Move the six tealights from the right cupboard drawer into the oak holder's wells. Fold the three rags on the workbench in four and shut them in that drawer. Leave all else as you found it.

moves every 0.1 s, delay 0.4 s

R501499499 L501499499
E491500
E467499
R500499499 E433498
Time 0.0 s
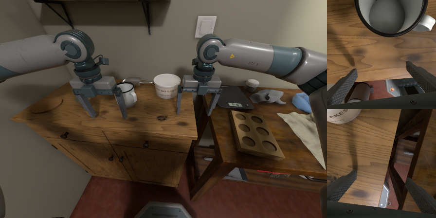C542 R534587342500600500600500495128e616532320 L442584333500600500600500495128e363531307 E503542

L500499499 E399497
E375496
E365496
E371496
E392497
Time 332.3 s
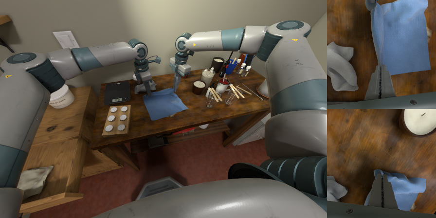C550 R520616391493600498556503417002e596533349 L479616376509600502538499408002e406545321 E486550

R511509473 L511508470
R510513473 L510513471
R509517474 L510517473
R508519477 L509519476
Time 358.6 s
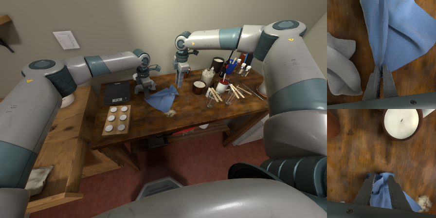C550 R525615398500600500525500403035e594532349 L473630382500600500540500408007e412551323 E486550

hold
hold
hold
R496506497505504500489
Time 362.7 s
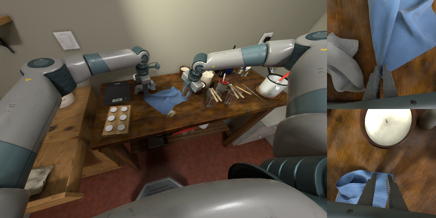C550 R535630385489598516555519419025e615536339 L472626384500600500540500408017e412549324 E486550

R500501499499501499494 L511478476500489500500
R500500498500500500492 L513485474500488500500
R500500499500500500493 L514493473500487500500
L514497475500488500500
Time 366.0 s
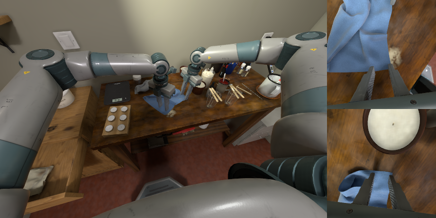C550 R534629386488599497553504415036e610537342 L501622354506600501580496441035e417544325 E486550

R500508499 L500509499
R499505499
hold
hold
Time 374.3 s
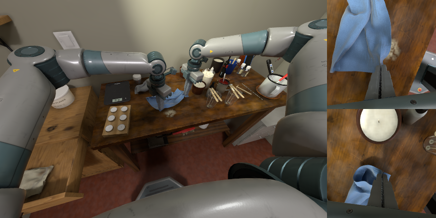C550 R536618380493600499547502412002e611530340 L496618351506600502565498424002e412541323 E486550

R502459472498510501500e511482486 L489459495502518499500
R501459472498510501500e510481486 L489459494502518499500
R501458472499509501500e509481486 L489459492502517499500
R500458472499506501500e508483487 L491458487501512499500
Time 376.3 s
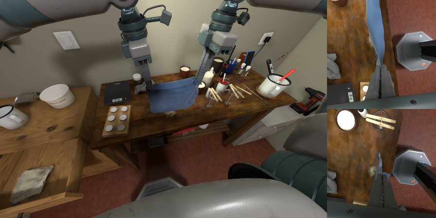C550 R537568348488599497526500403002e625509323 L487568335511599503525500403002e398513312 E486550

hold
hold
hold
hold
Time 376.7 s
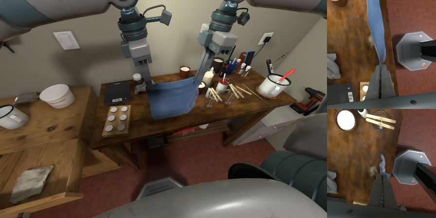C550 R537568348488599497526500403002e625509323 L487568335511599503525500403002e398513312 E486550

hold
hold
hold
hold
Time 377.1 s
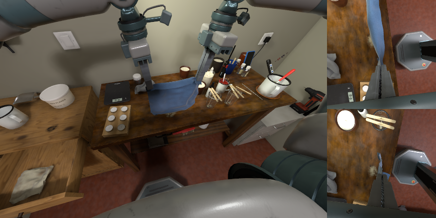C550 R537568348488599497526500403002e624509323 L487568335511599503525500403002e398513312 E486550

hold
hold
hold
hold
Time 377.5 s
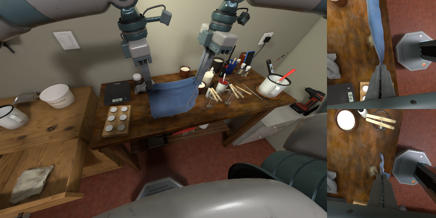C550 R537568348488599497526500403002e624509323 L487568335511599503525500403002e398513312 E486550

hold
hold
hold
hold
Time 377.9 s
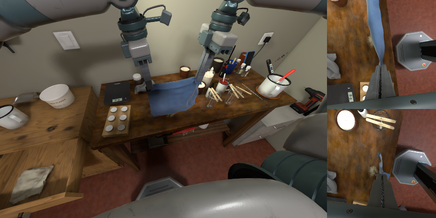C550 R537568348488599497526500403002e624509323 L487568335511599503525500403002e398513312 E486550

hold
hold
hold
hold
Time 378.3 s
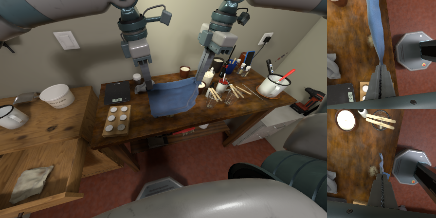C550 R537568348488599497526500403002e624509323 L487568335511599503525500403002e398513312 E486550

hold
hold
R496499511e492496505 L496500512
R492500525 L492500525
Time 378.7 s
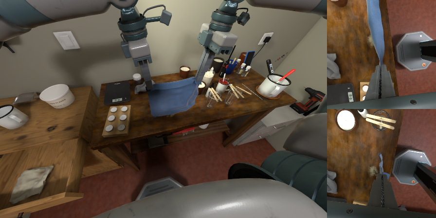C550 R537568348488599497526500403002e624509323 L487568335511599503525500403002e398513312 E486550

R489501536 L489501536
R487502540 L487502540
R488501541 L487502541
R488500539e476499517 L488501539
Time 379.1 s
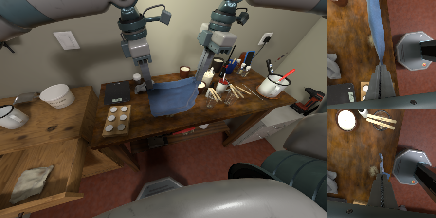C550 R536568350488599497526500403002e624509324 L486568337511599503525500403002e398514312 E486550

R489500538 L488500538e508505505
R489501537 L488501537e509504505
R489502536 L489502536
R490503535 L490503535
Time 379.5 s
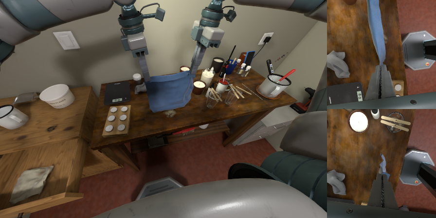C550 R532569364488599496526499403002e618509328 L483569351512599502525499403002e399517313 E486550

R490503533 L490503533
R491503532 L490503532
R491503530 L490503530
R491503530 L490503530
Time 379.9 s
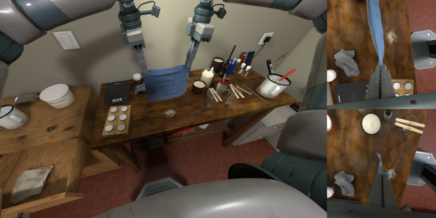C550 R529569377488599496526499403002e610508334 L479569364511599502525499403002e402518315 E486550

R491504529 L491504528
R492504527 L492505526
R493506521e480503510 L493507521
R495507516 L495508516
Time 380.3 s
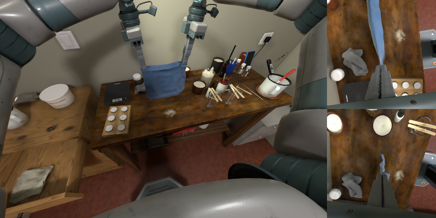C550 R526571388488599496526500403002e603510338 L476571375512599502525499403002e406521317 E486550

R496509510 L496509510
R498511506 L497510506e505505503
R500517497 L499517497
R502523488 L502523488
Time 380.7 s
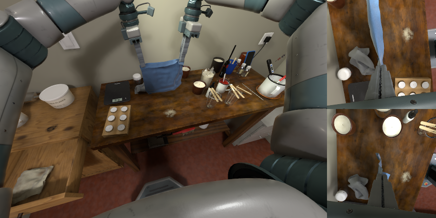C550 R524573397488599496526500403002e596512342 L474573384511599502525499403002e410523319 E486550

R504526479 L504527479
R505526473 L506527473
R507525470 L506525470
R507525469 L507525468
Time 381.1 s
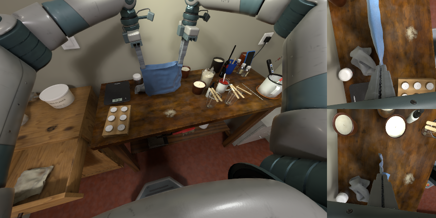C550 R523578399488599497526500403002e594513343 L473578386511599503525500403002e411525320 E486550

R507524469 L507524468e488511498
R507523469 L507523469
R507522469 L506522470
R507522469e514507494 L506523470
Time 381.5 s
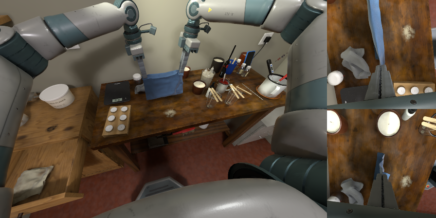C550 R525587390488599498526501403002e601517342 L475587378511599503525500403002e405530319 E486550

R507522470 L506523470
R506522471 L507522470
R506523471500501499500 L506523470499500501500
R506524471500501497500 L506524471499500502500
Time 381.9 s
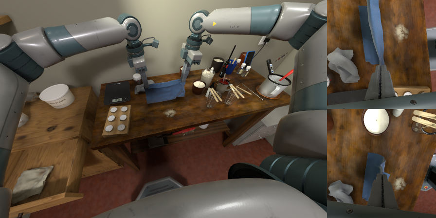C550 R528595381488599497526501403002e608520339 L478595368511599503525500403002e400533318 E486550

R507525472500500496500 L506525472499500503500
R507525473501500496500 L506525472499501504500
R506525473501500496500 L506525472499501504500e507508504
R506525472501500496500 L506525472499500504500
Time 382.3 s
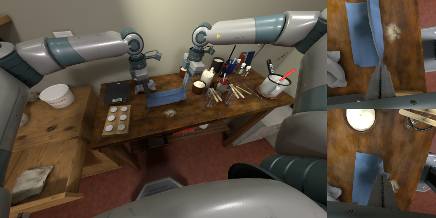C550 R530603371489599498525501403002e613522337 L480603358511599503525500403002e397537317 E486550

R506526472 L506526473499500503500
R506526473 L506527473
R506527474e505511499 L506527474
R506526475 L506526475
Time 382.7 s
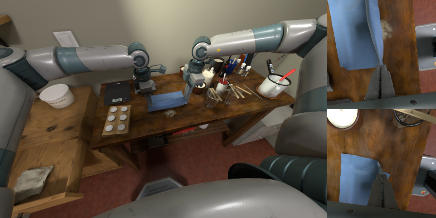C550 R533611363493600498525500403002e616525337 L482611350507600502525500403002e398540318 E486550

R505524477 L504525477
R504521479 L504521479
R502514486 L502514485
R501507492
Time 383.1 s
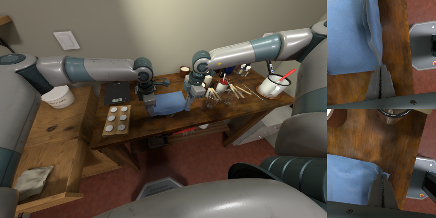C550 R535622354495600499525500403002e617528337 L485622341504600501525500403002e400544319 E486550

hold
L499500499
hold
hold
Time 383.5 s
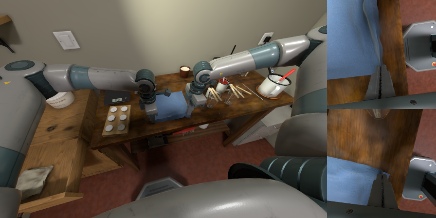C550 R536628348495600499525500403002e618532336 L486628335504600501525500403002e400549320 E486550

hold
hold
R500499500
L500499500
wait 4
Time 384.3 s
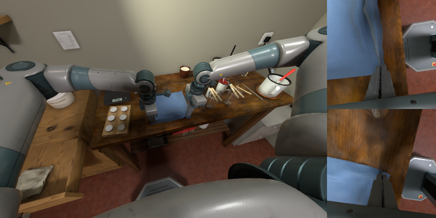C550 R537629348495600499525500403002e619532336 L486628334504600501525500403002e400550320 E486550

R499502499501500498500 L499502498500500501500
R499504499501500497500 L499505498500500502500
R500506499501500496500 L499507499499500503500
R500506499501500496510 L499507499499500504510
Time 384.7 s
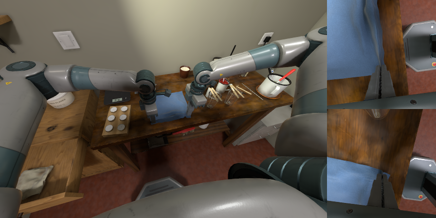C550 R537629348495600499525500403002e619532336 L486628335504600501525500403002e400550320 E486550

R500505497501500497507 L500505497499500503507
R500502495501500499504 L501502495500500502504
R501502494 L501502494
R501502493500500500508 L501502493500500500508
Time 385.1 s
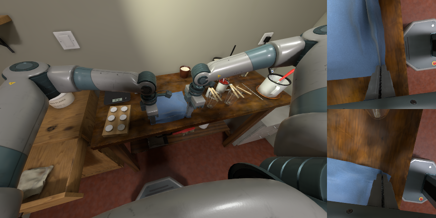C550 R537630348499600499525500403005e617532338 L486630335502600500525500403003e402550320 E486550

R501502492 L501502493
R501502492499500500508 L500502492500500500508e499499500
R501502492 L500502492
R502502492500500500508 L500502492500500500508
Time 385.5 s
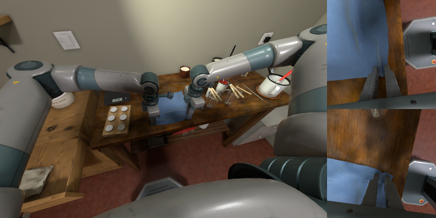C550 R537631347500600501525501403024e616532339 L487631334499600500525500403024e404550321 E486550

R502502492 L501502492
R501502493 L501502493
R501502494 L500502494
hold
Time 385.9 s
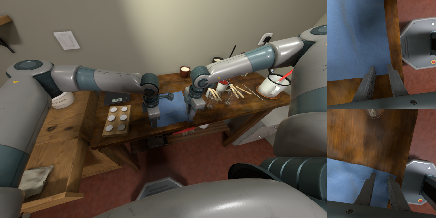C550 R537631345500600500525500403039e616533338 L487631332499600500525500403039e404550321 E486550

hold
hold
hold
R499488501 L498488500
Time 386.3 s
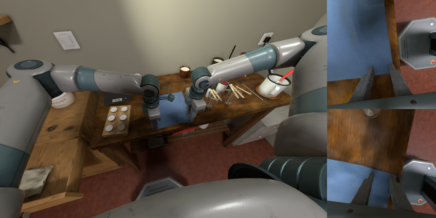C550 R538631344500600500525500403039e617533338 L487631331500600500525500403039e404550321 E486550

R499473505e500484496 L497474504
R496460514e499477495 L495460514
R494455522e497475496 L492455522
R492457530 L489457530
R492460536 L488461535
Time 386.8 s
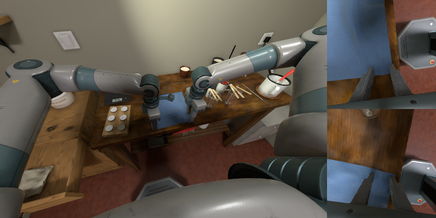C550 R538629344500600500525500403040e617533338 L487629330500600500525500403039e404549321 E486550

R491469537 L488469536
R492477537 L488477536
R492484536 L488484534
R492489533e483495509 L489489532
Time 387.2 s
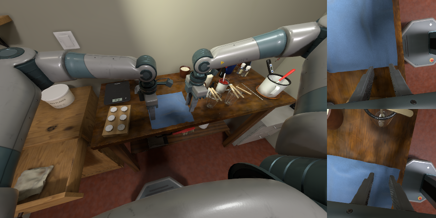C550 R536615352500600500525500403040e616525336 L484615339500600500525500403039e402541320 E486550

R494493523 L492494522
L495497511
hold
hold
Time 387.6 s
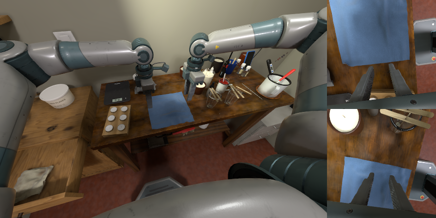C550 R534608365500600500525500403040e613522337 L481608351500600499525500403039e402537319 E486550

L500499499
hold
R500507498 L500507499
R501520497500501500500 L501520498500501500500e502511502
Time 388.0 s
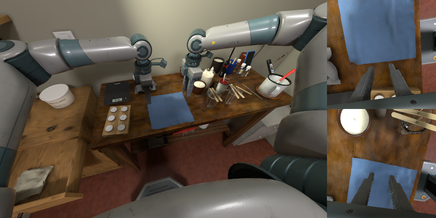C550 R533607369500600500525500403040e610520338 L479607355500600500525500403039e402537319 E486550

R503532495 L503533497e503517503
R504539495500502500500 L503539497500502500500e505522504
R505540494 L504540497
R504538495500502500500 L503538497500502500500
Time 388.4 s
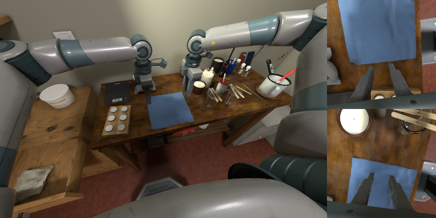C550 R533608369500600500525500403040e610521339 L479608355500600500525500403039e403537320 E486550

R503533495 L502533497
R502526496 L501526498
R501518497 L500519498
R500513498 L500513499
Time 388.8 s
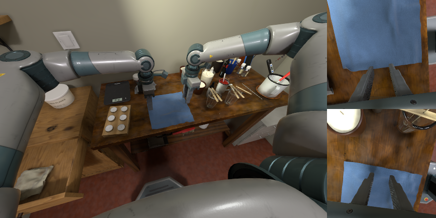C550 R534619368500600500524500403040e610526340 L481619355499600500524500403039e404543320 E486550

R500509499 L500509499
R499505499
L499503499
R499502499500500500494 L499503499500500500494
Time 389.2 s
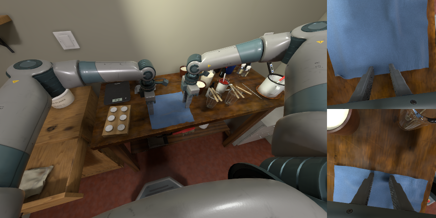C550 R535630367500600500523500403040e611532341 L481630354499600499522500403039e404549321 E486550

hold
hold
hold
R499502499500500500495 L499503499500500500495
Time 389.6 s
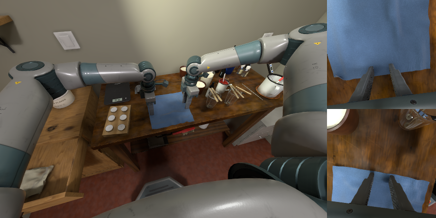C550 R535631367500600500523500403038e610533342 L481631355499600500522500403037e405551322 E486550

hold
R499502499500500500494 L499502499500500500494
hold
R500502499500500500495 L499502499500500500495
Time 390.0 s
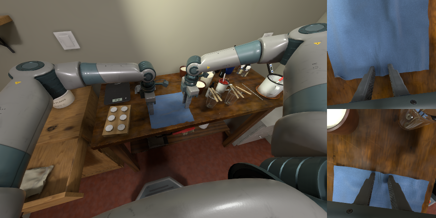C550 R535631367500600500523500403029e610533342 L481631355499600500522500403029e405551322 E486550

hold
R500501499500500500494 L499502499500500500494
hold
R500501499500500500493 L499502499500500500493
